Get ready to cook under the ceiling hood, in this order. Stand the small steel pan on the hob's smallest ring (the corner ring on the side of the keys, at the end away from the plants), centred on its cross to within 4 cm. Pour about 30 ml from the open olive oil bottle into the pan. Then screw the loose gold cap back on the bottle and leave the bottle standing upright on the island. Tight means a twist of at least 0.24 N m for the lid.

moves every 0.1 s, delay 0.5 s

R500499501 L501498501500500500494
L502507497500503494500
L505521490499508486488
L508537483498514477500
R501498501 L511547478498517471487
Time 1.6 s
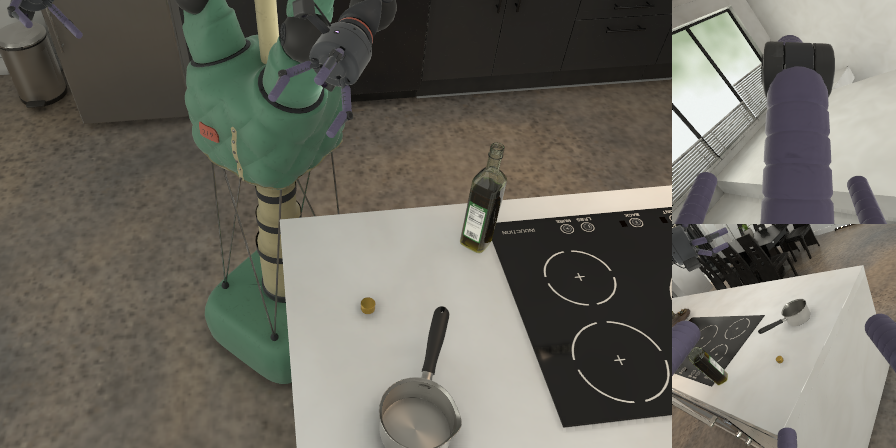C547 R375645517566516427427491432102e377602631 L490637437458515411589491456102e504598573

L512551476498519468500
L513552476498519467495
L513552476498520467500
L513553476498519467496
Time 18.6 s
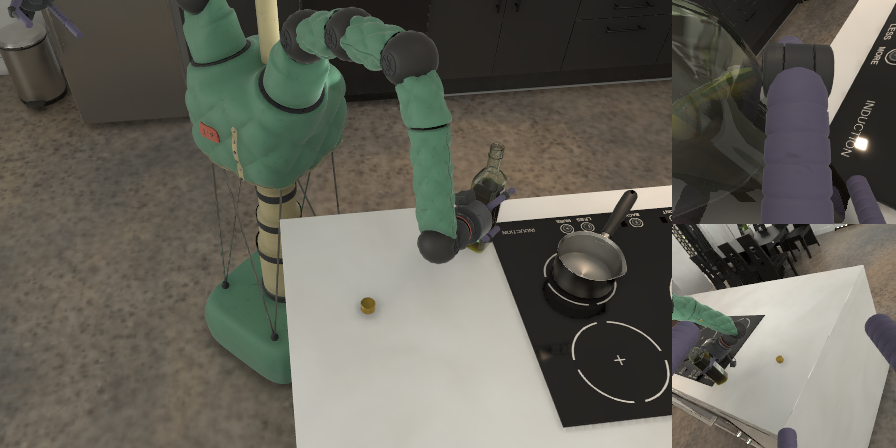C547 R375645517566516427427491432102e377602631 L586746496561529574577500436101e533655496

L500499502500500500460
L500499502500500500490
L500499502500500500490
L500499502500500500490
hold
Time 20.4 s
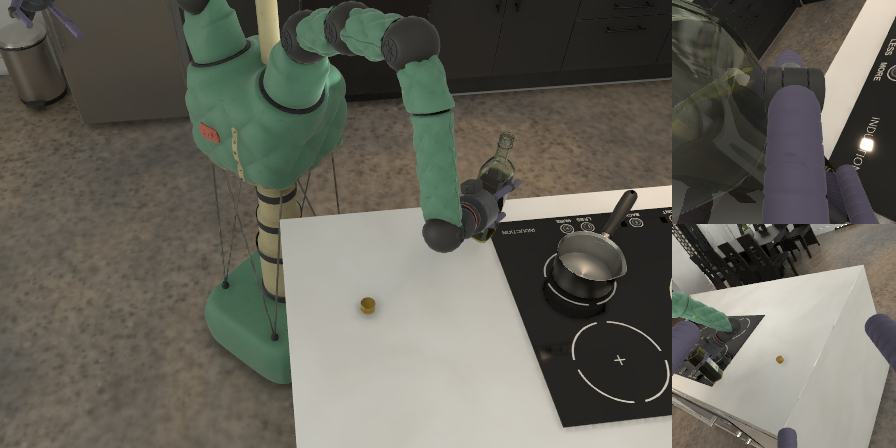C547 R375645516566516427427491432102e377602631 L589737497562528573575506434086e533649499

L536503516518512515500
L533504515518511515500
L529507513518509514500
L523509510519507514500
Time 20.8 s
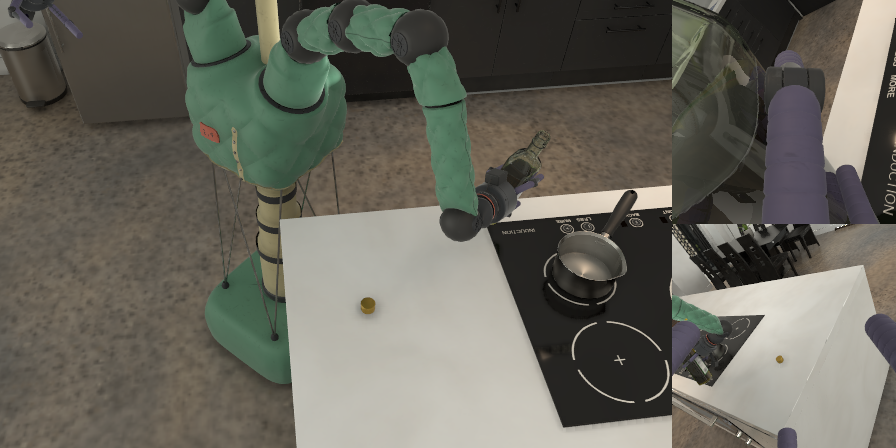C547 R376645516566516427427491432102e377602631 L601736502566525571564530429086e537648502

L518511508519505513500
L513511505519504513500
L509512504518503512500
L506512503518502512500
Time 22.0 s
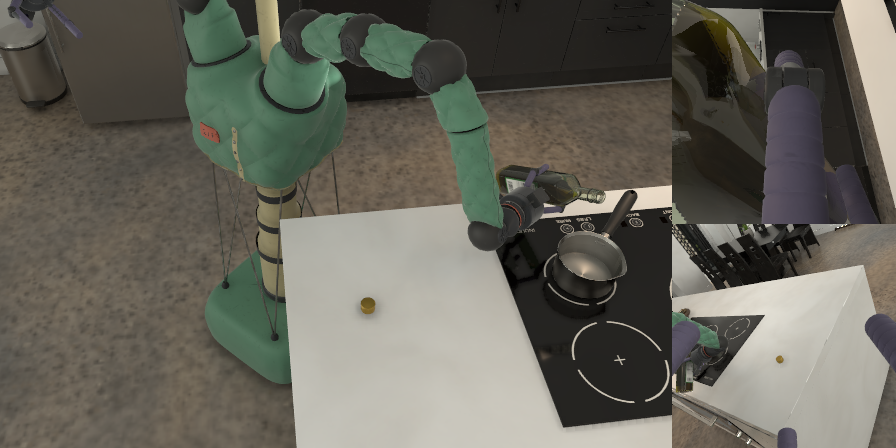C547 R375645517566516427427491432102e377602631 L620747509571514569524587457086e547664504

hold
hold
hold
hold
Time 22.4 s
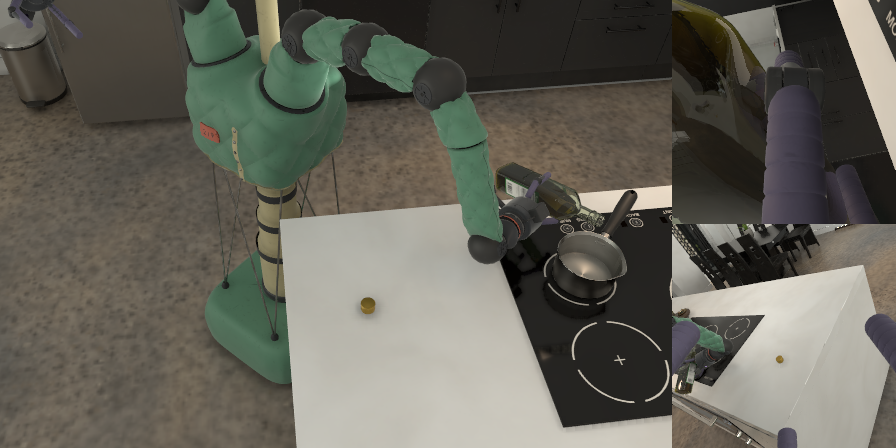C547 R375645516566516427427491432102e377602631 L620752509570509571515595473086e548672503

L499501503504500503500
L498504504507500505500
L498502505510500506500
L498497505511500506500
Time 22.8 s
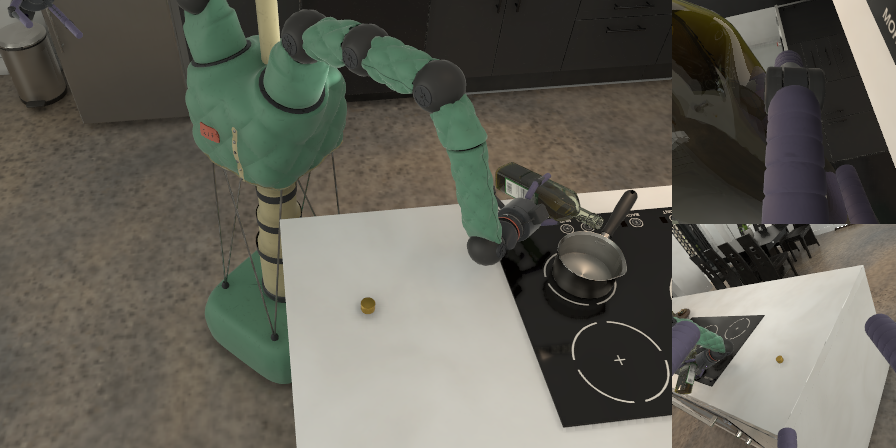C547 R375645517566516427427491432102e377602631 L620752509570508571515596474086e548673503

L498491504511500506500
L498487504510500506500
L499487503508500504500
L499489502505500503500
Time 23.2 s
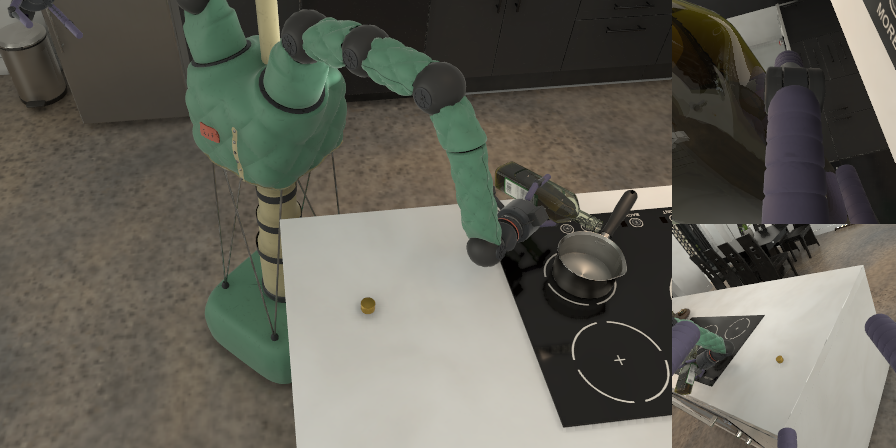C547 R375645517566516427427491432102e377602631 L620754509570507571512597479086e548674502

L499492502503500502500
hold
hold
hold
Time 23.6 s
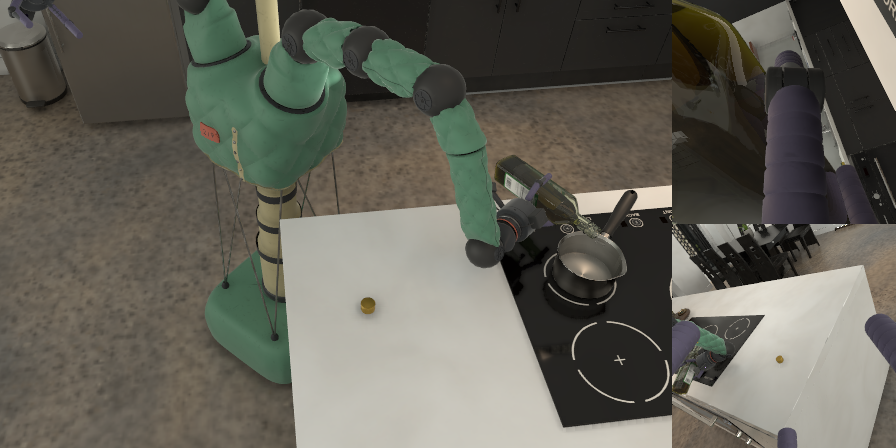C547 R375645517566516427427491432102e377602631 L619752510569503572506599490086e549675502

hold
hold
hold
hold
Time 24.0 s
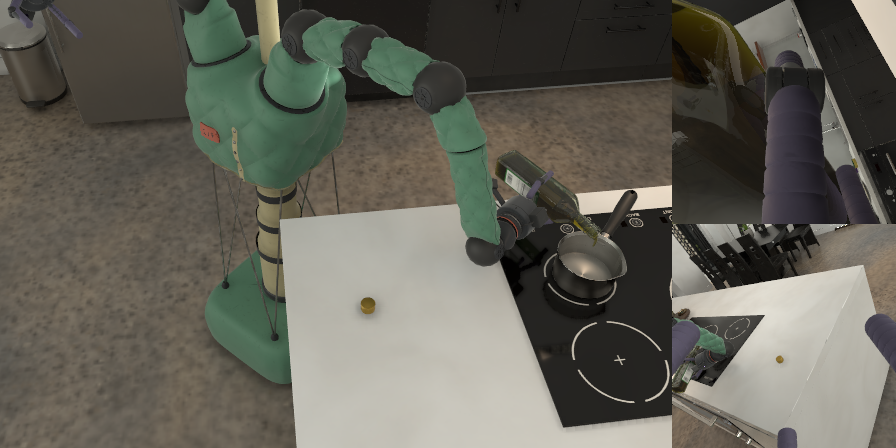C547 R375645517566516427427491432102e377602631 L619750510569502572504600494086e548674503

hold
hold
hold
hold
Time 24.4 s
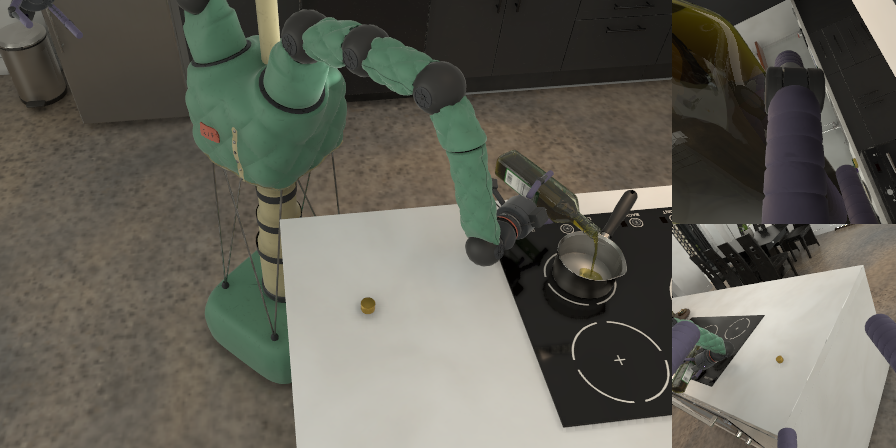C547 R375645517566516427427491432102e377602631 L619750510569502572504600494086e548674503

hold
hold
L500498501
L500499501499500499500
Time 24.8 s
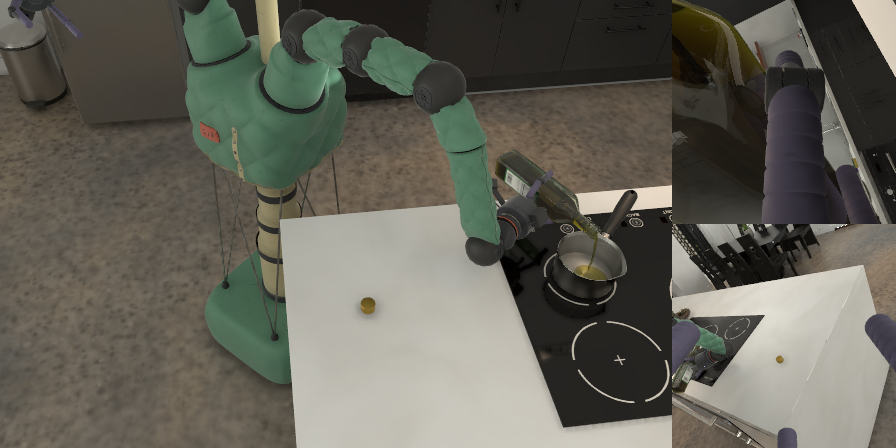C547 R375645517566516427427491432102e377602631 L619750510569502572504600494086e548674503

L500502501497500498500
L500506501495500497500
L501509500492500496500
L501509499489500495500
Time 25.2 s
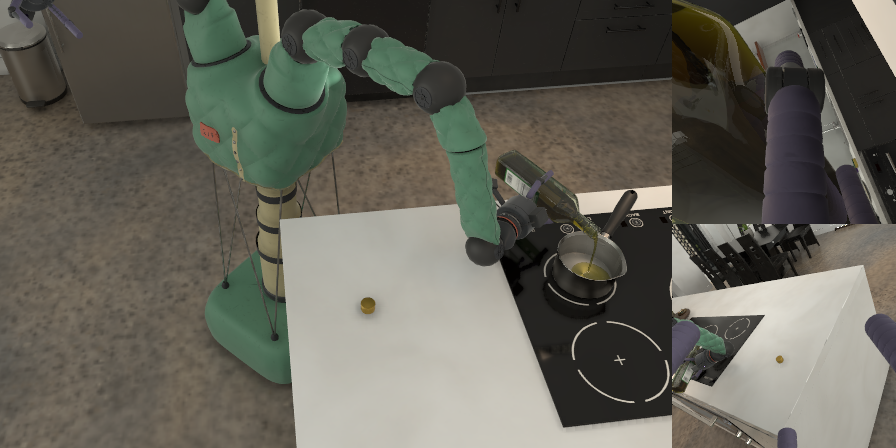C547 R375645517566516427427491432102e377602631 L619750510569502572504600494086e548674503

L502500498486500493500
L502489497484500492500
L501480498482500490500
L499477500481500489500
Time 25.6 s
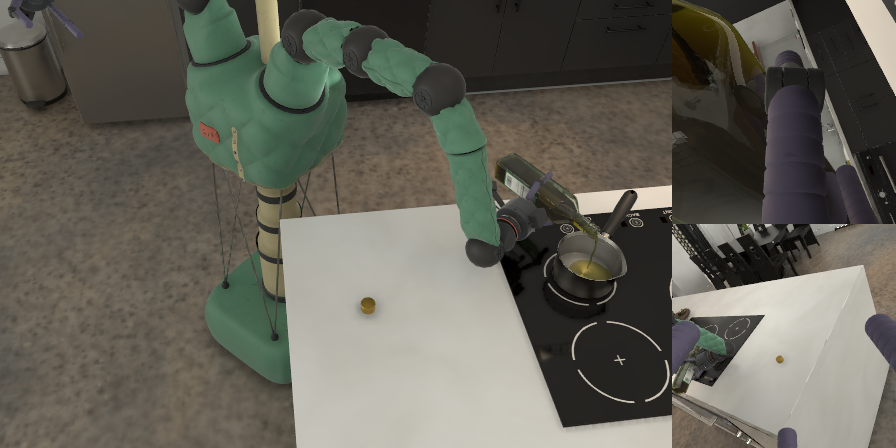C547 R375645517566516427427491432102e377602631 L619752510569503572506599490086e549675502

L497477502480500489500
L496478502479501489500
L493478501479501490500
L490479500479502490500
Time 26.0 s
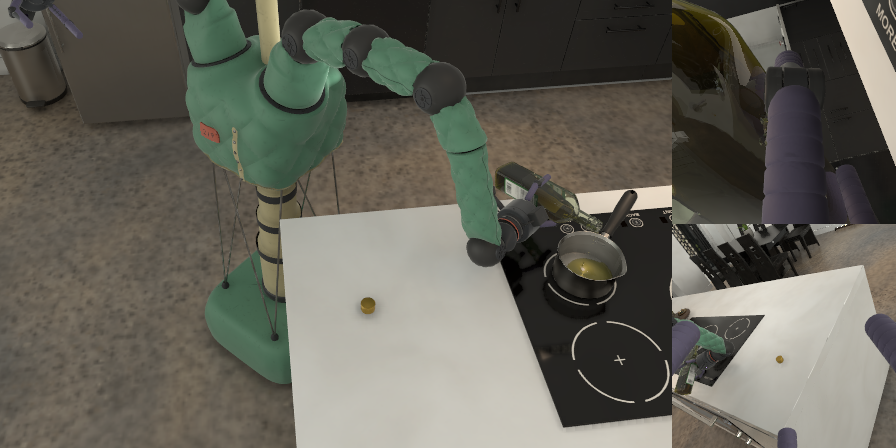C547 R376645516566516427427491432102e377602631 L620753509570508571514596475086e548674502

L486480498480503491500
L481481496480504492500
L472484492480507494500
L462487488481510495500
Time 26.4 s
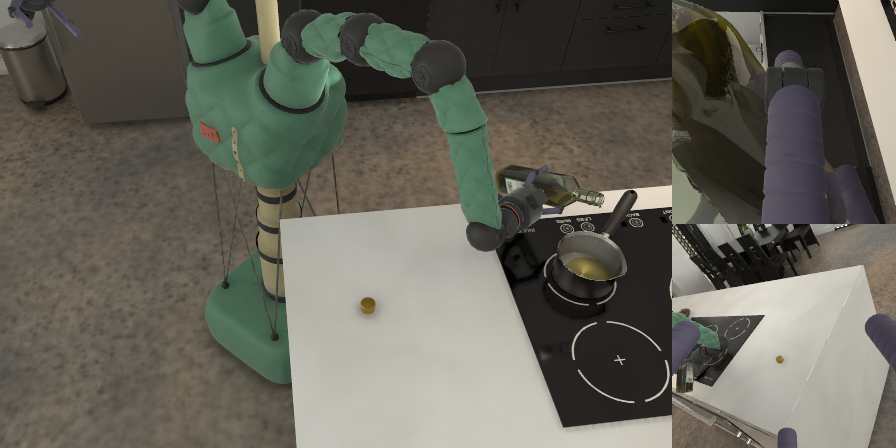C547 R375645517566516427427491432102e377602631 L619746509572516568526585453086e547664504

L451490484481513497500
L444493482482515497500
L440494480482516498500
L439495479483516498500
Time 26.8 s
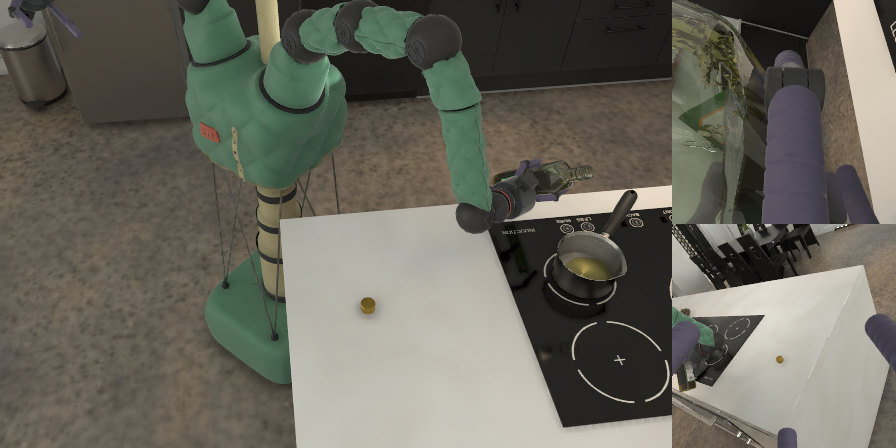C547 R375645517566516427427491432102e377602631 L615741508577523560531568434086e544652506

L439494479483517499500
L439494479483517498500e474483494
L438494479483517498500
L438494478483517498500
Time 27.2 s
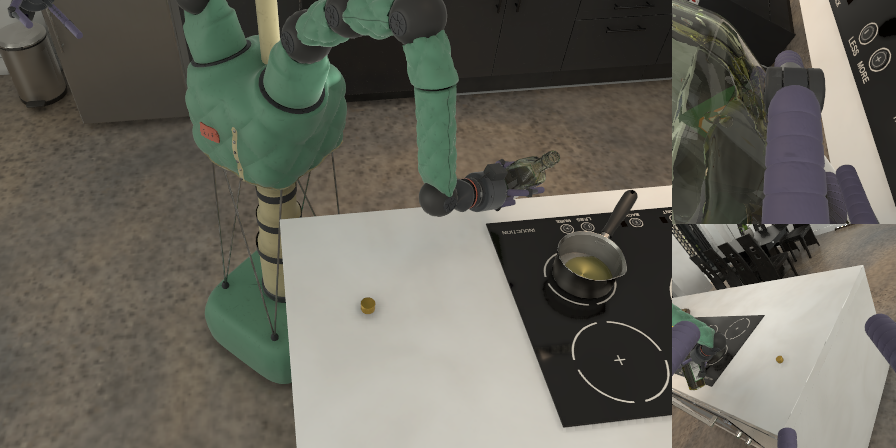C547 R375645517566516427427491432102e377602631 L600739502586530542523550417086e536640508

L438494478483517498500
L438495479483517498500
L442499481484516498500
L449504483486515498500
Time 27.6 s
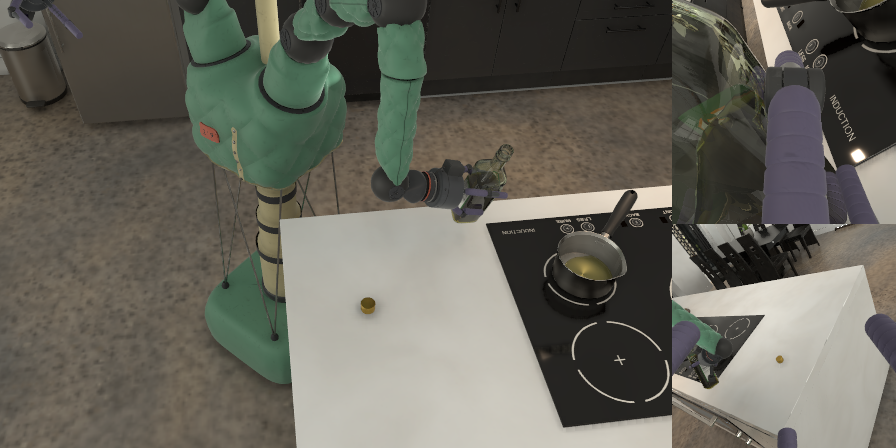C547 R375645517566516427427491432102e377602631 L580738495592534519507532406086e527633508

L462510487489511498500
L475516492493507499500
L487520496496504499500
L494520499
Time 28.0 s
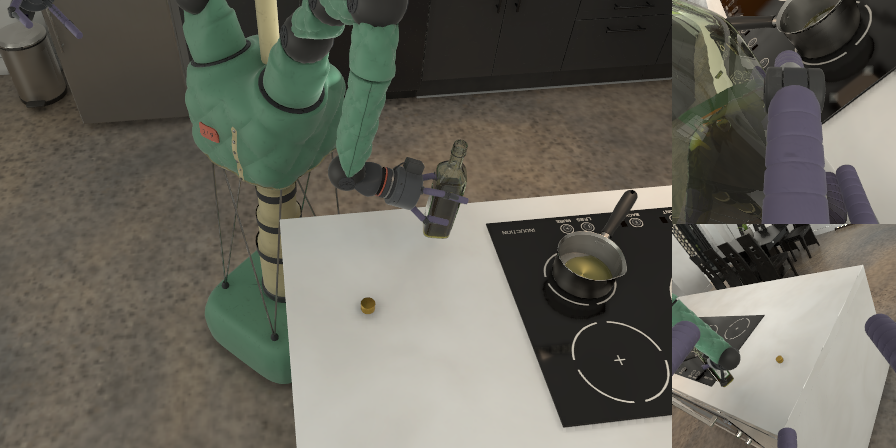C547 R375645517566516427427491432102e377602631 L560737487594533494490513401086e518631504

L497514501
hold
hold
hold
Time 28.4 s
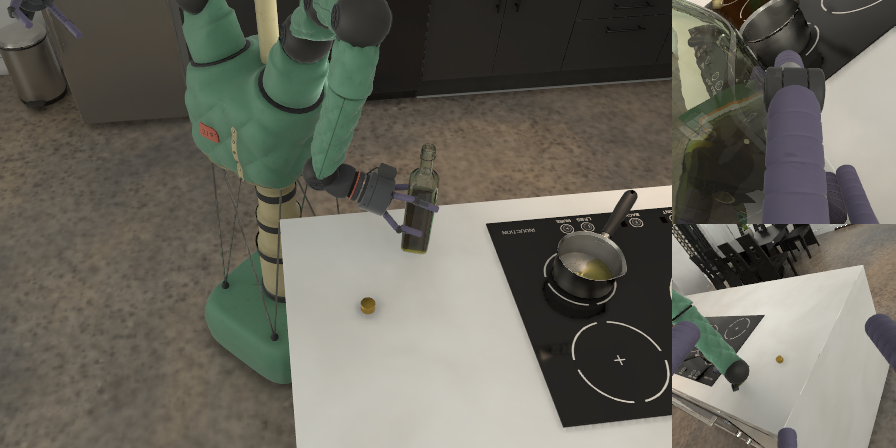C547 R375645516566516427427491432102e377602631 L548741483593530480478501402086e511636499

hold
hold
hold
hold
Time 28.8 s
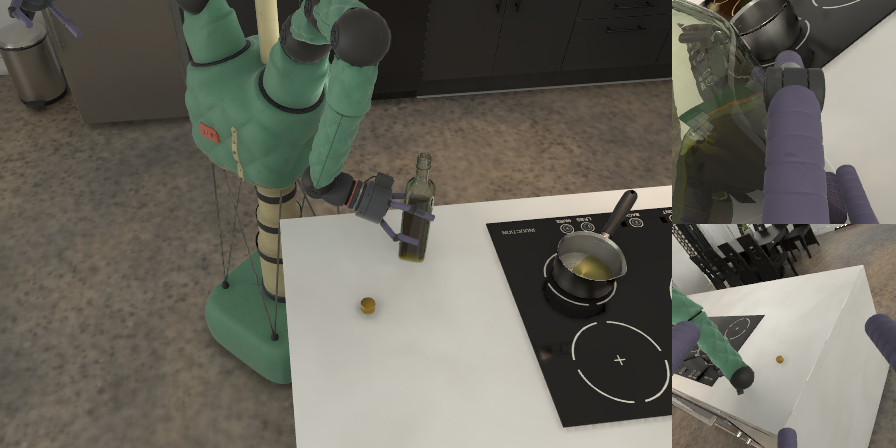C547 R375645517566516427427491432102e377602631 L547746482593529478477500403086e511643495

hold
hold
hold
hold
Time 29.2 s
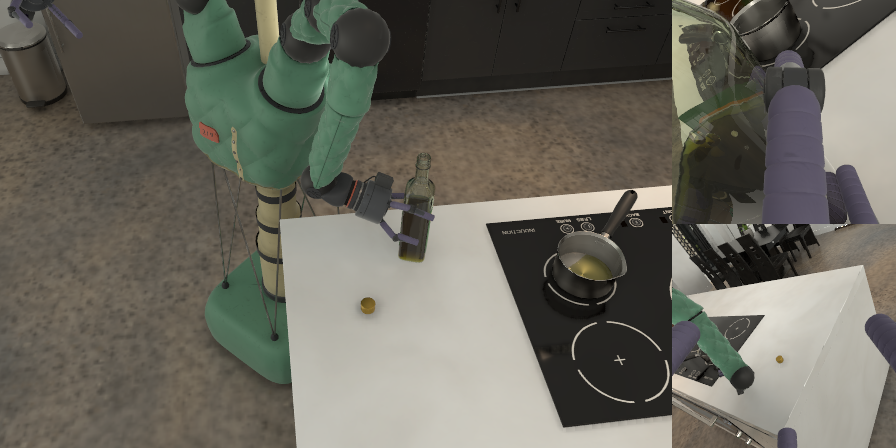C547 R375645517566516427427491432102e377602631 L547746482593529478477500403086e511643495

hold
hold
hold
hold
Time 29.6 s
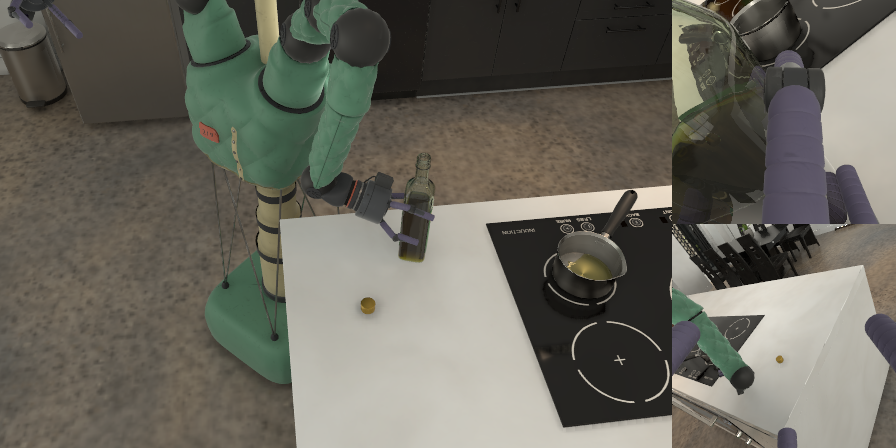C547 R375645517566516427427491432102e377602631 L547746482593529478477500403086e511643495

hold
R514509500500498500500 L500499502500500500516
R530521498500496500500 L496499502
R545532495501495500500 L481498506
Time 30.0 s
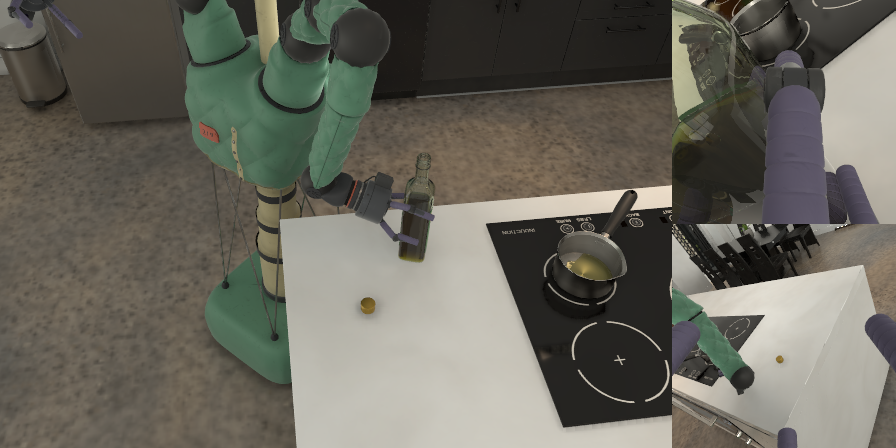C547 R375645517566516427427491432102e377602631 L547746482593529478477500403086e511643495

R552536494501494500500 L462497510
R553539494501494500500 L445494515
R553539495501494500500 L438489515499500501500
R554539495501494500500 L445486510496500505500
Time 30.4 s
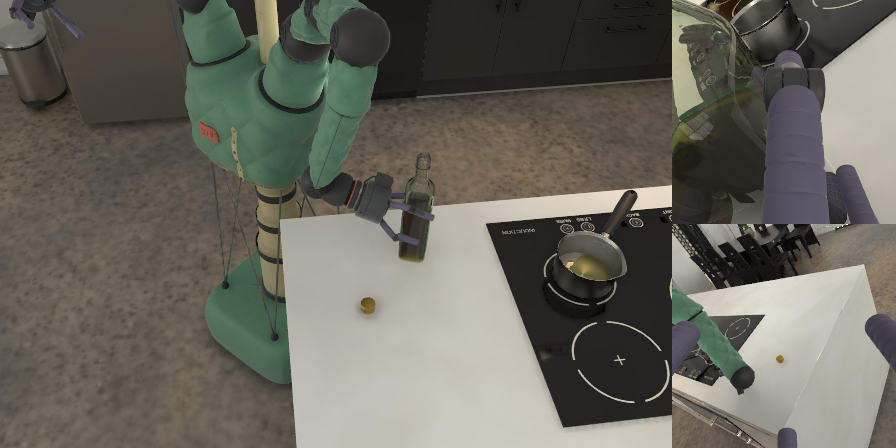C547 R377646516567516427428491431102e377602631 L547746482593529478477500403086e511643495

R556539495501494501500 L456485502492500511500
R557540495501494501500 L470488490487500520500
R557540495501494501500 L478492482483501527500
R556540494502494500500 L483495475481501532500
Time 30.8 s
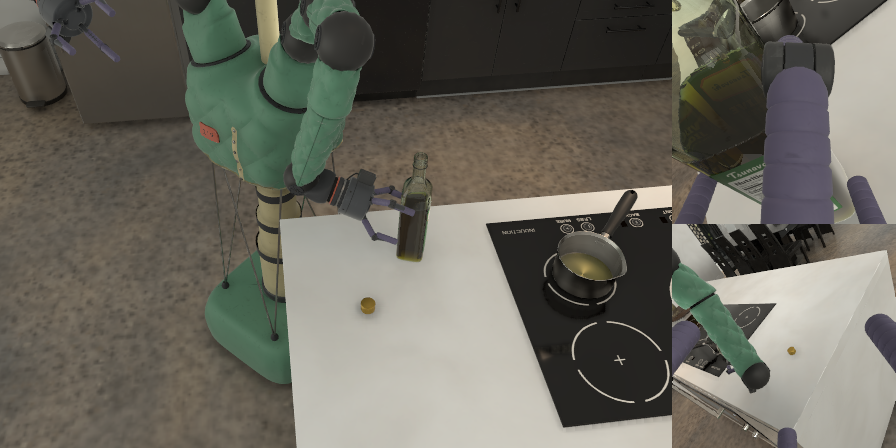C547 R393658514572517432432492427102e377603626 L536745485593529478477500403102e504643493

R556539494502494500500 L485496472481502534488
R555539494501494500500 L485497470482503535500
R553538494501494500500 L485498469483504536465
R546533495501495500500 L485500467486508536500
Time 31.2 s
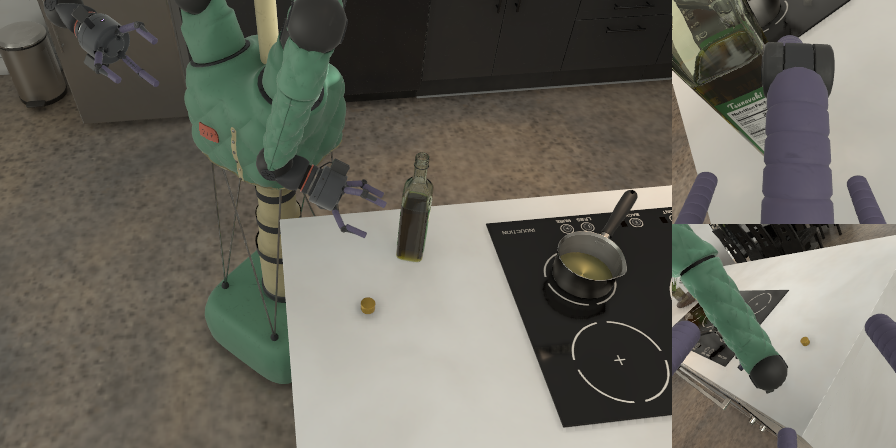C547 R411671511576518437438492422102e377605618 L521741485588539474477488403102e493636496

R537527497501496500500 L486500466488512535500
R524517499 L488501467492519530500
L489503470495525525500
L492505474500529518500
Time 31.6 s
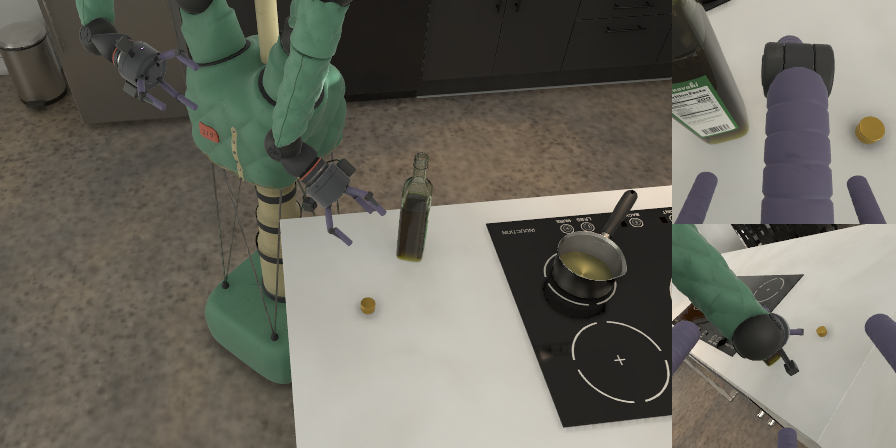C547 R429684509580519443443494418102e378609606 L517741476569562462485461409101e499622508

L495507478504530513500
L499509481509525512500
L502512482515515514500
L505515484521504516500
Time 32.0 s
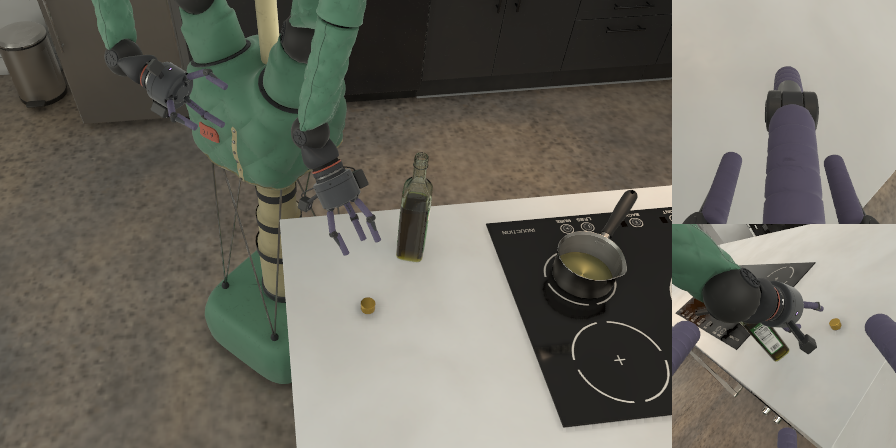C547 R441693507582520447447495415102e381613595 L512742464537575446490445417067e507614519

L506515486525496516500
L507514489526493514500
L508516490527497508500
L511518492529504501500
